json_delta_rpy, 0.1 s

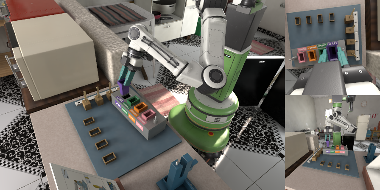R 738 -111 177, 43 -3 -90, -7 -100 0, 33. Base. Camera 1174 464 724, -52 -54 -66, -74 68 3

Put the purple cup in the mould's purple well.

{"arm": {"position": {"x": -2.1, "y": 0.5, "z": -0.2}, "grip": 0.31}}
